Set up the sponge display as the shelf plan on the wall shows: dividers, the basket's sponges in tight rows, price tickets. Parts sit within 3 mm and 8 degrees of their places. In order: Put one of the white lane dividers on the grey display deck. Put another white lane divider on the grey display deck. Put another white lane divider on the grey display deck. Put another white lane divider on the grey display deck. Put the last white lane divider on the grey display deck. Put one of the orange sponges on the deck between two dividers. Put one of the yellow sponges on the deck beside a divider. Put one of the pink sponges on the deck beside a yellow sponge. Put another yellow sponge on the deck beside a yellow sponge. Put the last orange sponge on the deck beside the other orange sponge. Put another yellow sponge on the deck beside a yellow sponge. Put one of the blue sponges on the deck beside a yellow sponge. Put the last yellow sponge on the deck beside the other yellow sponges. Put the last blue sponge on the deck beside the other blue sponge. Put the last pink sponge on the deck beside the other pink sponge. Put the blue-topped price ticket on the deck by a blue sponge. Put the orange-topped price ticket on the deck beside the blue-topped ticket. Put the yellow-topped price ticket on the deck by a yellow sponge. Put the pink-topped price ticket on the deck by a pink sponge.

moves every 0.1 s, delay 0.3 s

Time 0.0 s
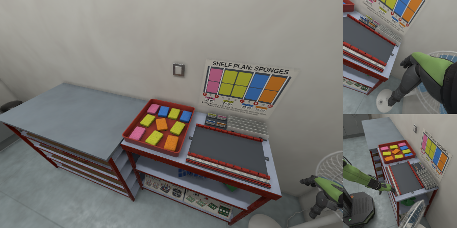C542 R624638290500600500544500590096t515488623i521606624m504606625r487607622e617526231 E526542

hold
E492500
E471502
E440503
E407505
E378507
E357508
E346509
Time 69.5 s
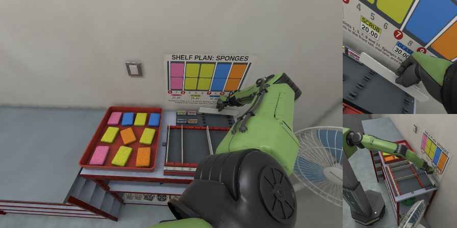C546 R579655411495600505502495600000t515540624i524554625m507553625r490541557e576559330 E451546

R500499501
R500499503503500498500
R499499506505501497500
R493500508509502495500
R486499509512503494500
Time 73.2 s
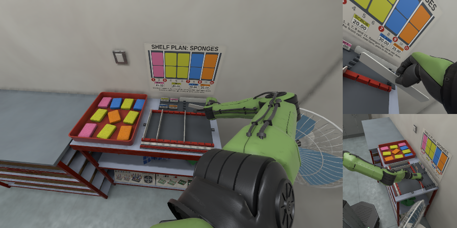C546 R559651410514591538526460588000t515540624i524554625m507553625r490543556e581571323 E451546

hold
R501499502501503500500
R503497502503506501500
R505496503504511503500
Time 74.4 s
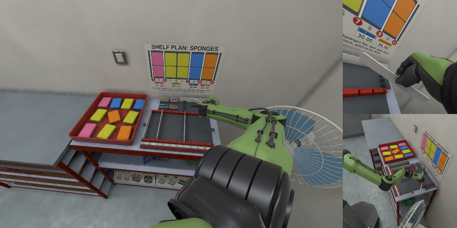C546 R563650412521590539554456572000t515540624i524554625m507553625r490543556e577588319 E451546

R500497489495518500500
R496498487494518501500
R491500486494517503500
R487502485494517504500
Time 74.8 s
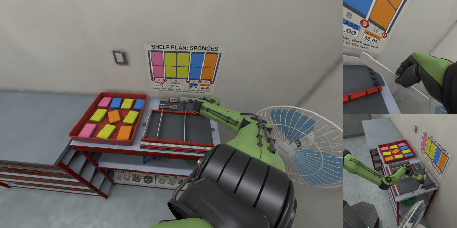C546 R566650409530591528573459555000t515540624i524554625m507553625r490543556e570596320 E451546

R483504484494517505500
R479506484495517506500
R476508484496517507500
R474510483497517507500
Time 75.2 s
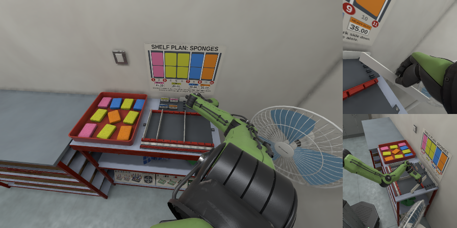C546 R564650404532594513585465540000t515540624i524554625m507553625r490543556e560601323 E451546

R472512484498517507500
R472514484499516506500
R473514485500514505500
R480511489501509503500
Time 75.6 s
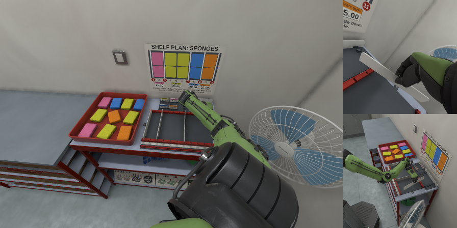C546 R553654396523597499596477517000t515540624i524554625m507553625r490543556e549605326 E451546

R489507494501505502500
R495504497501502501500
R498503498501501500500
hold
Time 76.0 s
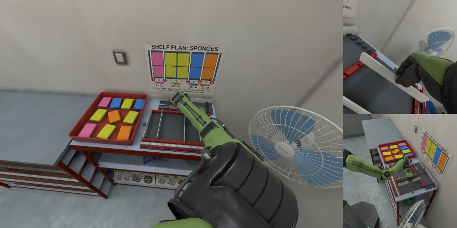C546 R542660390516599495599484498000t515540624i524554625m507553625r490543556e540609326 E451546

hold
hold
R500502501
R500504501501501501500
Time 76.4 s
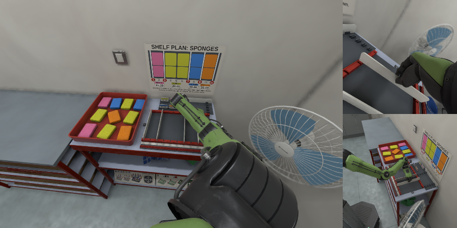C546 R540661389515599496599485495000t515540624i524554625m507553625r490543556e539610325 E451546

R500506501
R501506501
R501505500
R500503500
R500504500
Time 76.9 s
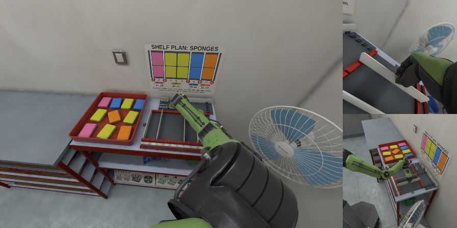C546 R540663390514599496599486494000t515540624i524554625m507553625r490543556e539610326 E451546

R500504500
R500504500500500500500
R500503500
hold
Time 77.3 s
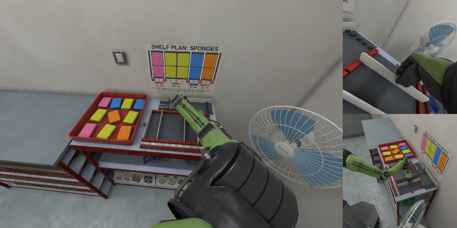C546 R541665390514599496599486494000t515540624i524554625m507553625r490543556e538610325 E451546

hold
R499500500500500500500
hold
R500500500
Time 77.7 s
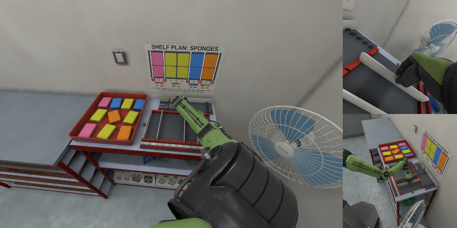C546 R541666390513599496599487494000t515540624i524554625m507553625r490543556e538610325 E451546

hold
R500500499
R500502499
R500504499
R500505500
R500504500500500500500t500510497i499496499m499495498
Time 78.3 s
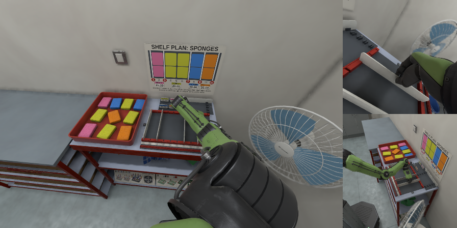C546 R541666390513599496599487494000t515540624i524554625m507553625r490543556e538610325 E451546

R499502500t500503499i500499499m500498499
Rt500499500i500501500m500501500
Rt500498500i500502500m500502500
R500500500500500500500t500497500i500503500m500503500
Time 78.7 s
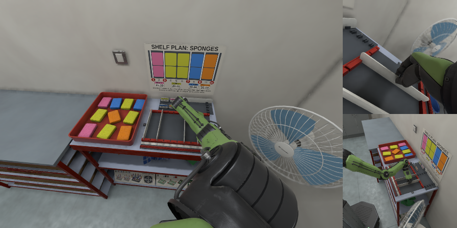C546 R541668390513599496599487494000t515540624i524554625m507553625r490543556e537611325 E451546

Rt500496500i500504500m500504500
Rt500495500i500504500m500505500r500498504
Rr500499505
Rr500499505
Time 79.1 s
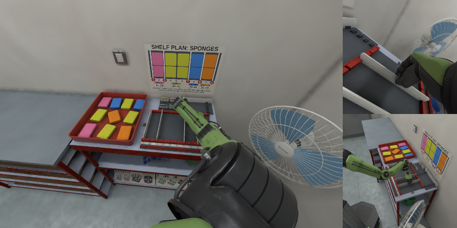C546 R541668390513599496599487494003t515538624i524556625m507556626r490543556e537611325 E451546

Rr500499506
R500498500r500499505
R500491500500500499500r500499504
R500483500500500498500
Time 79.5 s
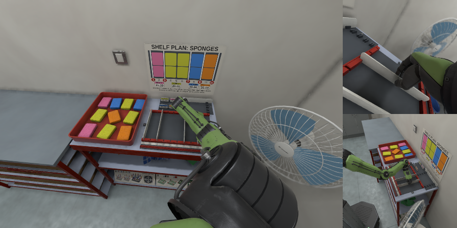C546 R541668390512599496599487494012t515533624i524560625m507560626r490542560e537611325 E451546

R499479499
R499480499500499498500
R500487500
hold
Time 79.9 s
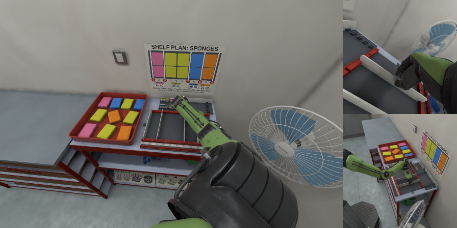C546 R541666390513599497599487494012t515533624i524560625m507561626r490540565e538610325 E451546

hold
hold
B503500499
B513500498
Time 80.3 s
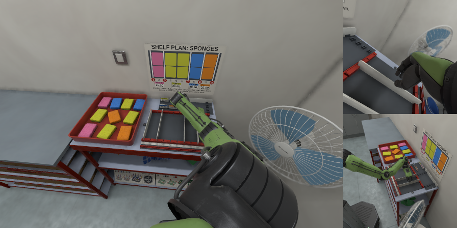C546 R541659390515599497599484495012t515533624i524560625m507561626r490540566e540609326 E451546

B527500495
B540500492
B551499489
B558499488
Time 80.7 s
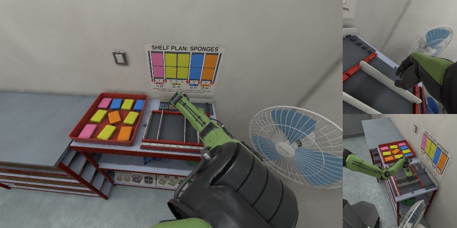C546 R540659390515599497599485495012t515533624i524560625m507561626r490540566e540609326 E451546

B563499488
B563499489
B560499489
B553500490
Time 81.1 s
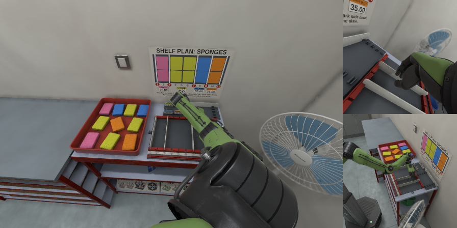C546 R541659390515599497599484495012t515533624i524560625m507561626r490540566e540609326 E451546

R501499499 B544500492
B532500493
B517500496
B505500495
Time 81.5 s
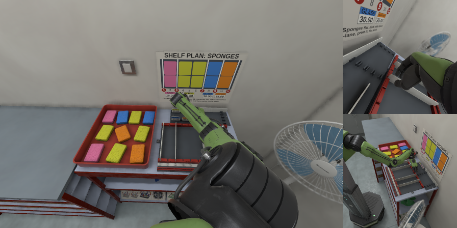C546 R541659389516599496599484495012t515533624i524560625m507561626r490540566e542609324 E451546

B500500485
B499500468
R501500500500501500500 B500500452
R501501501 B500500440
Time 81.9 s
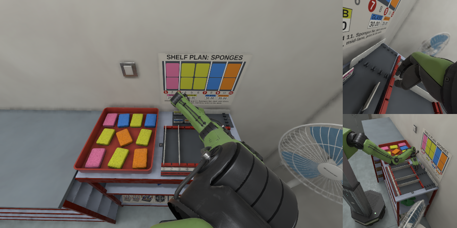C546 R541659389516599496599484495012t515533624i524560625m507561626r490540566e541609325 E451546

B500500432
B500500429
R501499499 B500500431
B500500437
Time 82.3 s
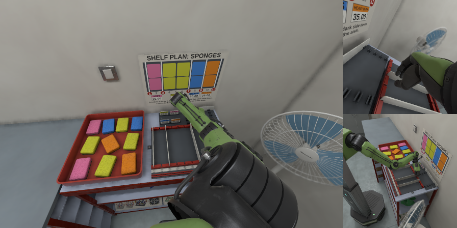C546 R541659389516599496599484494012t515533624i524560625m507561626r490540566e538609326 E451546

R499500500 B500500447
B500500461
B500500478
R498499499
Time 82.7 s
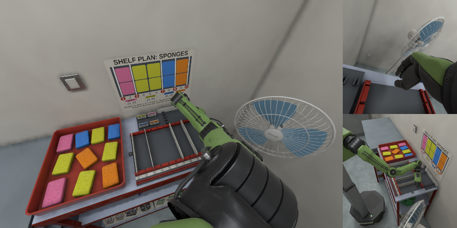C546 R541659390516599496599484494012t515533624i524560625m507561626r490540566e540609326 E451546

hold
hold
hold
hold
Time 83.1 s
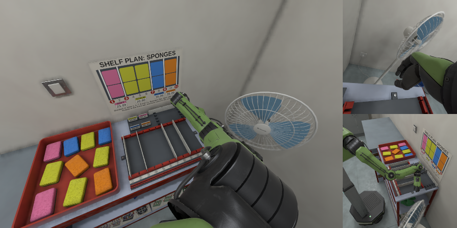C546 R541659390515599496599484494012t515533624i524560625m507561626r490540566e539609326 E451546

R499499503500497501500t500497500i500503500m499503500
R497499508500493502500t500493500i500507500m499507500
R495498514500488503500
R493497519501484504500
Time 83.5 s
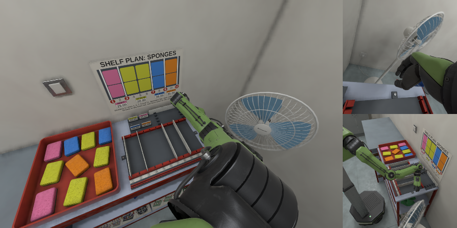C546 R541659390515599496599484495012t515533624i524560625m507561626r490540566e540609326 E451546

R491496521501482504500
R490496522501481503500
R488496522501481503500
R487496522502481503500
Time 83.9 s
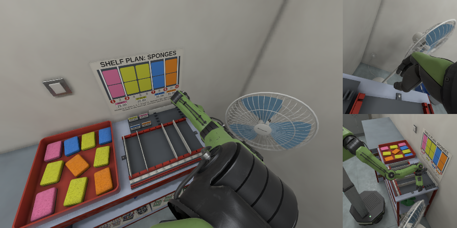C546 R538658396511599499598489513026t515527624i524567625m506567626r490540566e541608326 E451546

R486496521502481502500
R486497521503480502500
R485497520503480501500
R484497520504481501500
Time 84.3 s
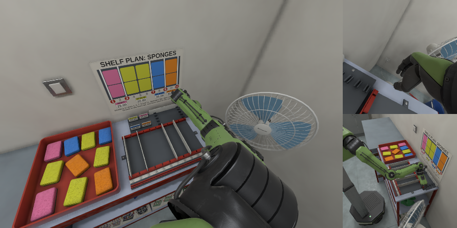C546 R533657406507600503591492540026t515526624i524567625m506568626r490540566e541607327 E451546

R484497519505481501500
R484498518505481500500
R484498517505482500500
R484498516506482500500
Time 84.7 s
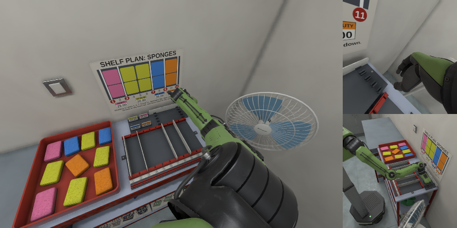C546 R528655413504600508579492561026t515526624i524567625m506568626r490540566e541607327 E451546

R484498514507482499500
R485498512507482498500
R485498511507482498500
R485499509508482498500
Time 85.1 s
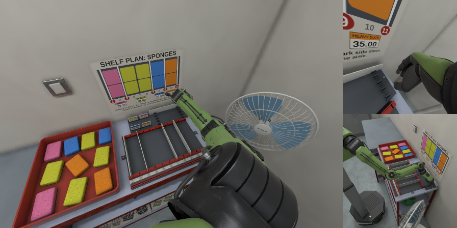C546 R520654422501598518557485581026t515526624i524567625m506568626r490540566e541607327 E451546

R485500508508482498500
R484501507508482498500
R484501505508483498500
R483503503508483498500
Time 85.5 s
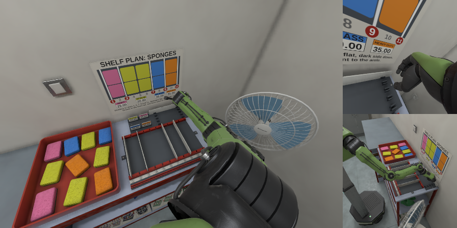C546 R514654427498596528533475591026t515526624i524567625m506568626r490540566e543608326 E451546

R482503503509483498500
R481504503509483499500
R481504502509483499500
R480505501510483498500
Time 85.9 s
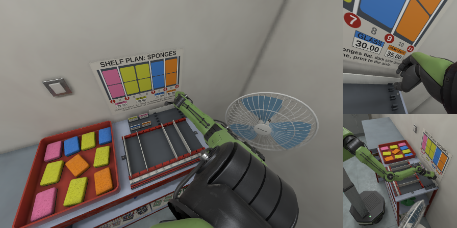C546 R508654429494593536512465593026t515526624i524567625m506568626r490540566e544609324 E451546

R478505500511484499500
R477505499511485499500
R479507499511487500500
R482509498510489500500
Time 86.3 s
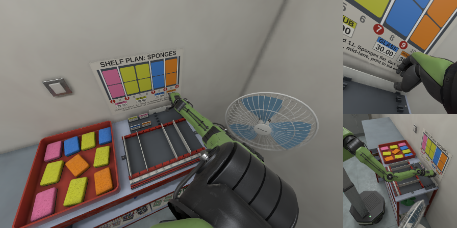C546 R498656430485587547485451586026t515526624i524567625m506568626r490540566e543611323 E451546

R489509499506493500500
R494507499503497500500
R498505500
R499503499
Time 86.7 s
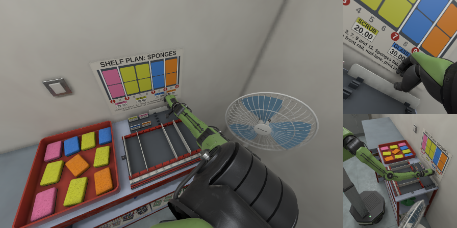C546 R490659430476580555470439574026t515526624i524567625m506568626r490540566e538614322 E451546

R500502500
hold
R499500500
hold
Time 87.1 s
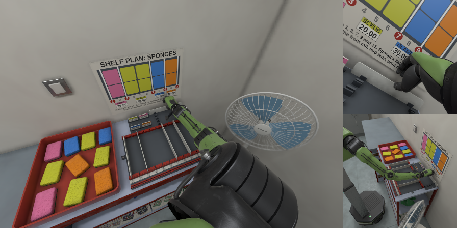C546 R489661430475579556469438573026t515526624i524567625m506568626r490540566e535614322 E451546

hold
hold
R500504500
R500509501501500500500
R499513501
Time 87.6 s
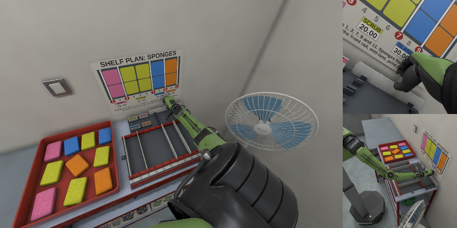C546 R489661430475579556469439573026t515526624i524567625m506568626r490540566e534614322 E451546

R499515501
R499514500
R499512500
R500509500
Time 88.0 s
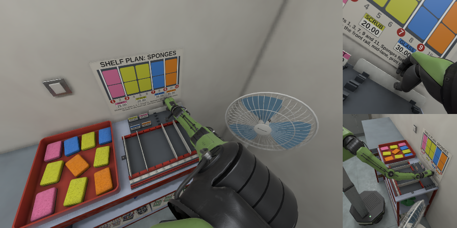C546 R489664431475578557469438572026t515526624i524567625m506568626r490540566e531614323 E451546

R500506500501500499500t500505500i500496500m500495500
R499503500m500494500
Rt500505500i500495500m500494499
R499500501t500505500i500495500m500494499
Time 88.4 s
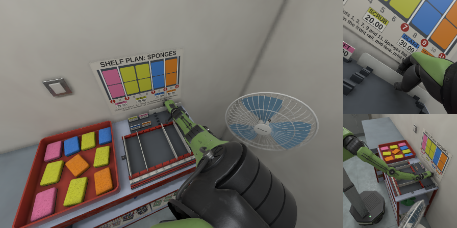C546 R488670431475578557470438572026t515526624i524567625m506568626r490540566e525613325 E451546

R499500502500501500500t500504500i500495500m500497500
R499500502t500504500i500495500m501500500
R499500502500501499500t500505500i500495500
R499500502t500505500
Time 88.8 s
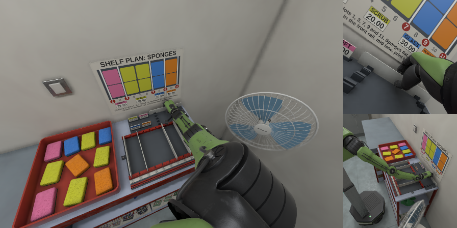C546 R488670431476578558469437571013t515533625i524561625m506560625r490540566e523612326 E451546

R499500502t500505500i499500500m500501500
R500500502t500502500i499499500m499499500
Rt501510496i499493498m499494498r500500499
R499500501501500500500t502519491i498487495m499490495r500500497
